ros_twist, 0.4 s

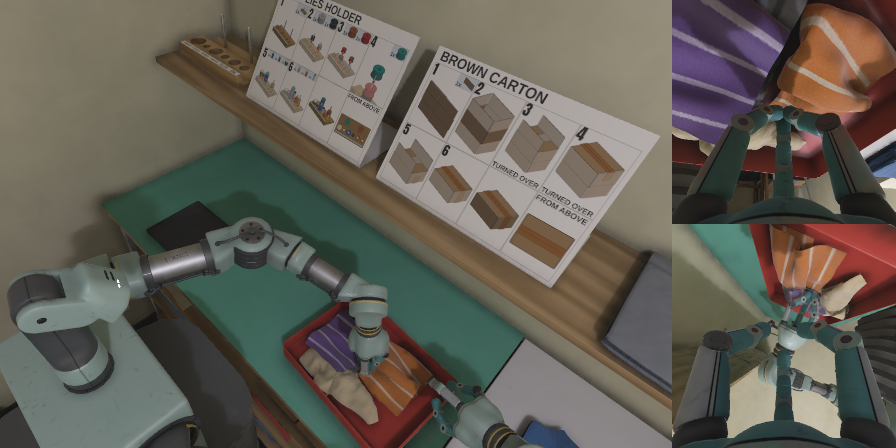R 500 -367 189, 29 79 -54, -94 34 -1, 35, tips 0 -26 147, 22 13 146, -22 12 146. L 496 -193 50, -1 -17 -99, 85 -52 8, 0, tips 0 6 146, 6 -5 148, -7 -4 148. Base. Camera 47 -437 1043, 53 46 -71, 70 -71 6

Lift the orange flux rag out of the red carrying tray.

right_twist: {linear: {x: 0.000, y: 0.000, z: 0.000}, angular: {x: 0.00, y: 0.00, z: 0.00}}
right_gripper: {position: 0.035}
right_thumb: {thumb_x: 0.000, thumb_y: 0.000, thumb_z: 0.000}
right_index: {index_x: 0.000, index_y: 0.000, index_z: 0.000}
right_middle: {middle_x: 0.000, middle_y: 0.000, middle_z: 0.000}
left_twist: {linear: {x: -0.006, y: 0.029, z: 0.079}, angular: {x: -0.39, y: 0.05, z: 0.22}}
left_gripper: {position: 0.014}
left_thumb: {thumb_x: 0.000, thumb_y: 0.027, thumb_z: 0.003}
left_index: {index_x: 0.028, index_y: -0.017, index_z: 0.006}
left_middle: {middle_x: -0.028, middle_y: -0.017, middle_z: 0.004}
cmd_vel: {linear: {x: 0.000, y: 0.000}, angular: {z: 0.000}}
